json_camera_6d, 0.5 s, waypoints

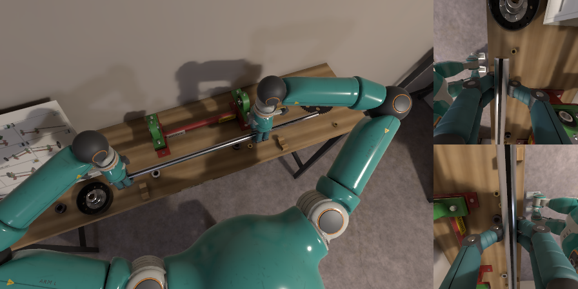R 128 -33 801, -3 43 90, 34 85 -39, 0, tips 0 0 141, 12 4 144, -12 4 144. L -277 102 733, -1 41 91, -35 -85 39, 0, tips 0 -1 141, 12 -2 144, -12 -2 144. Base. Camera 841, 1 -42 -91
{"right": {"position": [0.128, -0.033, 0.801], "rotation": [0.940, -0.295, 0.172, 0.340, 0.854, -0.395], "gripper": 0.000, "thumb": [0.000, 0.000, 0.141], "index": [0.012, 0.004, 0.144], "middle": [-0.012, 0.004, 0.144]}, "left": {"position": [-0.277, 0.102, 0.733], "rotation": [-0.937, 0.314, -0.152, -0.349, -0.854, 0.386], "gripper": 0.000, "thumb": [0.000, -0.001, 0.141], "index": [0.012, -0.002, 0.144], "middle": [-0.012, -0.002, 0.144]}, "base": [0.000, 0.000, 0.000]}

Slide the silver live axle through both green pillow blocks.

{"right": {"position": [0.129, -0.033, 0.797], "rotation": [0.940, -0.295, 0.170, 0.340, 0.853, -0.396], "gripper": 0.000, "thumb": [0.000, 0.019, 0.128], "index": [0.012, -0.013, 0.134], "middle": [-0.012, -0.014, 0.134]}, "left": {"position": [-0.277, 0.102, 0.733], "rotation": [-0.937, 0.314, -0.152, -0.349, -0.854, 0.386], "gripper": 0.000, "thumb": [0.000, -0.020, 0.127], "index": [0.012, 0.016, 0.134], "middle": [-0.012, 0.015, 0.134]}, "base": [0.000, 0.000, 0.000]}
